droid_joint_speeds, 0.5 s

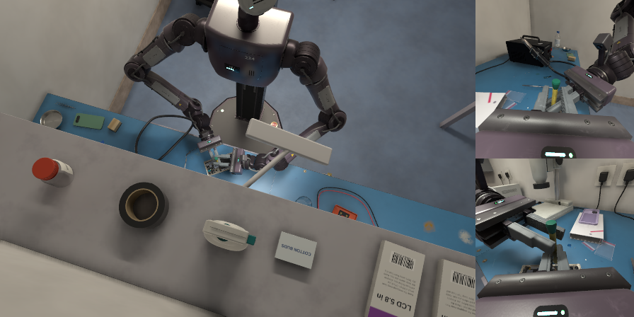R joints 36 49 -100 111 36 -17 44, 441 -17 88, 73 60 -32, 63 -77 -1, 8. L joints 18 41 -46 98 -37 19 27, 437 -19 126, 15 -96 -23, -99 -16 0, 24. Torso joints 747. Base. Camera 782 179 1459, -27 -8 -96, -29 96 0

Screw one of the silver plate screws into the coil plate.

[0.00, 0.00, 0.00, 0.00, 0.00, 0.00, 0.00, 0.94, 0.00, 0.05, 0.06, 0.12, -0.02, -0.04, 0.10, 0.79, 0.000, 0.000, 0.000, 0.000]
